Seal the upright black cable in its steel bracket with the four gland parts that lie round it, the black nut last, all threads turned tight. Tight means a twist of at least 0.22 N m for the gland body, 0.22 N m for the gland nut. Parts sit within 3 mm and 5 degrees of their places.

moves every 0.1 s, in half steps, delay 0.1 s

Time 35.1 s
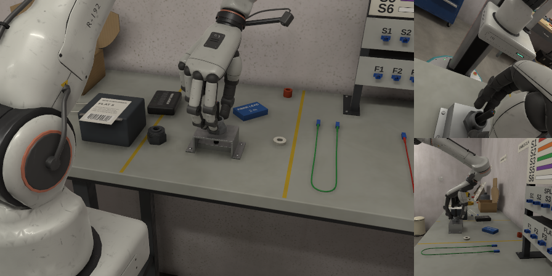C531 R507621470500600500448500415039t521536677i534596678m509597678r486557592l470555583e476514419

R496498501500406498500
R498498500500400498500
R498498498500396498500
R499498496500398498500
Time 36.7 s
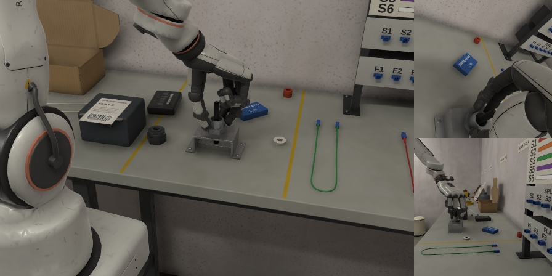C531 R507622470500600499578500562030t521541677i534592678m509592678r486557594l470555585e451487378

Rt500504500i500495500m500499500
Rt500504500
Rt501509497i499496498m500494497r500500498l501500499
Rt501516495i498493497m500490496r500500496l501501496
R500500500500510500500t500509497i499496498m500494498r500500496
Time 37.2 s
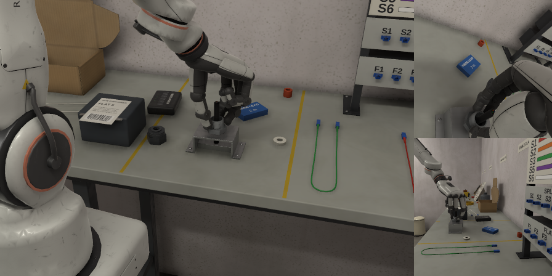C531 R507621469500600500576500565024t522544677i534589678m509589678r486557594l470555584e451487376

R500498500500526500500t500509498i499495499r500500496l501501496
R500498500500548500500t501512497i499494499m500494498r500500496l501501496
R500498500500572500500t502515496i499493498m500493497r500501496
R500498500500590498500t502518495i499492498m499492497r500501496l500501497
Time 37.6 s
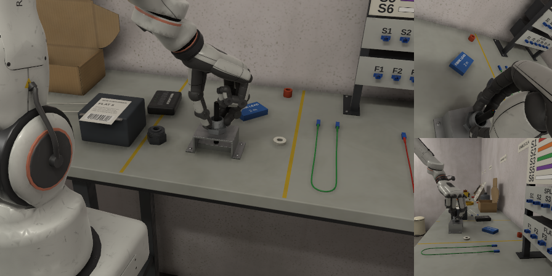C531 R507622470500600500587500549022t521544676i533588678m509588678r486557588l470557579e451488379

R500498500500600498500t502520494i499490497m499490496r500501496l500501497
R500498500498602500500t502519495i499491498m499491497r500501496l500501497
R500498500498600502500t502518495i498492498r500501496l500501497
R500498500498602502500t502517495i498493498m500492497
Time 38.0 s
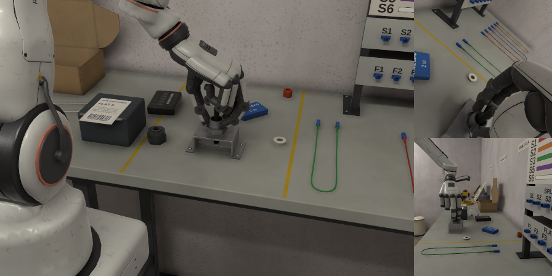C531 R507622470500600501598500480021t521544676i534587678m509587677r486558583l470558575e453492394

R500498500498602500500t502515496i498494498m500493498r499502498l500501498
R500498500498602502500t502513497i499494498m500494498
R500498500498602502500t502512497r499502499
R500498500500600502500t502510497i499494498r500501499
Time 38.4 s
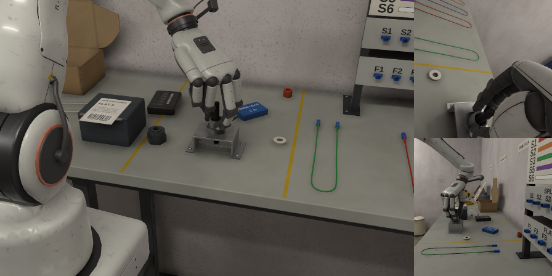C531 R507621470501600500556500417022t521545676i534588678m509588678r486560580l469559572e459502411

R502498500500602502500i499495498
R502498498503600504500t501509498m500495498
R502498498503600504500
R502496498502588502500t501505499i499497499m500497499
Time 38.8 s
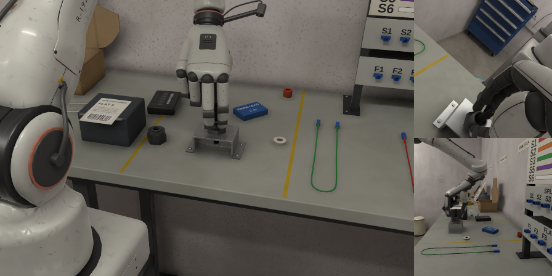C531 R507621470501600500483500401022t522544676i534588678m509588678r486561580l469559572e470511420

R502498498500562502500t500501500i500499500m500499500
R500498498502538502500t500499500i500501500m500501500
R500498498502516502500t500499500i500502500m500502500
R500498498t500498500i500502500m500502500
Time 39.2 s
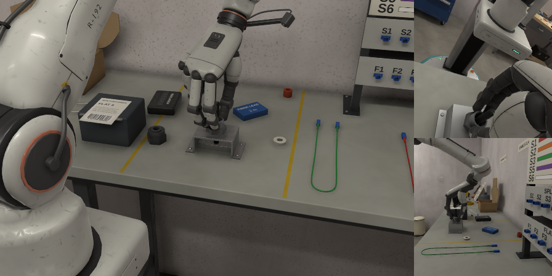C531 R507621470500600499437500422024t521543677i534589678m509589679r486561580l469559572e477514419

Rt500498500i500503500m500503500
Rt500496500i500504500m500505500r500498503l500499502
Rr500497509l501497508
R500498498r500499507l500498505
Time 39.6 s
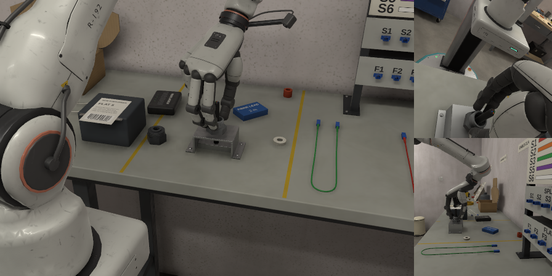C531 R507621470500600500436500423031t521540677i534592678m509593678r486560580l469559572e477514419

Rr500499504l501497505
R499498496r500500503l501498504
hold
Rr500500503
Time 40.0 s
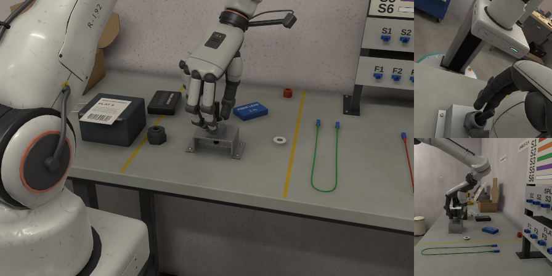C531 R507621470500600500436500423035t521538677i534594678m509595678r486558588l469555580e477514419

Rr500500503l501500502
Rt500499500i500502500m500501499r500500503
Rt500498500m500502499l500501502
Rr500499502
Rm500501500
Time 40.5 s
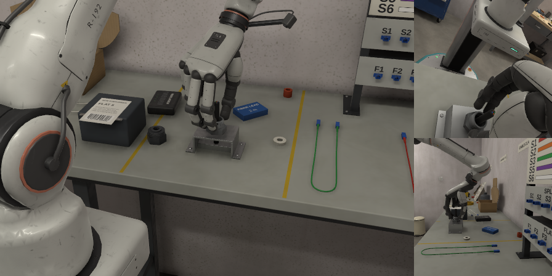C531 R507621470500600500436500423038t521537677i534596678m509596678r486558593l470555584e477513418

hold
R498498498500486500500
R498498498500466500500
R498500500500438500500
R500500500500416500500
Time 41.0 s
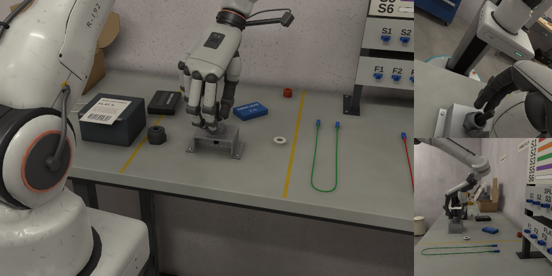C531 R507621470500600500446500416039t521536677i534596678m509597678r486557594l470555584e476513419

R498498498500402498500
R497498496500398498500
R498498498500396498500
R498498498500398498500
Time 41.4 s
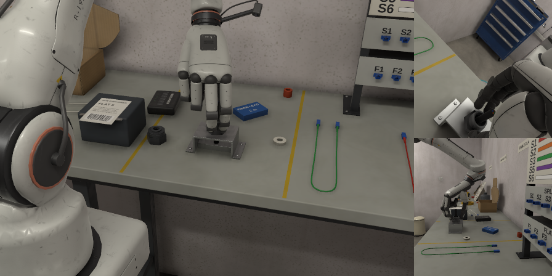C531 R507622470499600501512501401039t521536677i534596678m509597678r486557594l470555584e466508417

R498496498500396498500
R499498496500398498500
R499498496500400498500
R499498496500398498500
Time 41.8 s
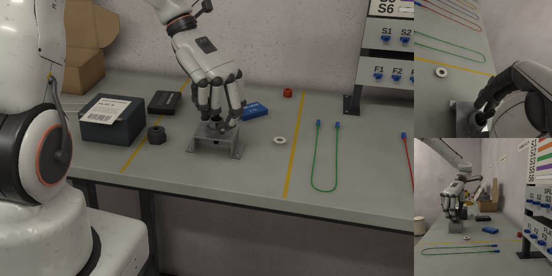C531 R507622470499600500578501437039t521536677i534596678m509597678r486557594l470555584e456498406

R499498496502398498500
R499498496502400500500
R499498496502400500500
R499498496502406500500t501503500i500498500m500499500
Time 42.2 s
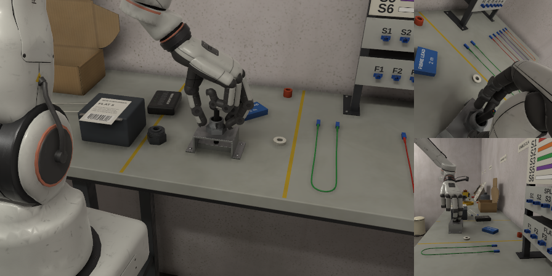C531 R507622470500600499600500509039t521536677i534596678m509597678r486557594l470555584e452490388

R499498494502426500500t501506500i500495500m500496500
R499496496504448499500m500494500
R500496498504470501500t500505500i500495500
Rt500504500i500495500m500496500
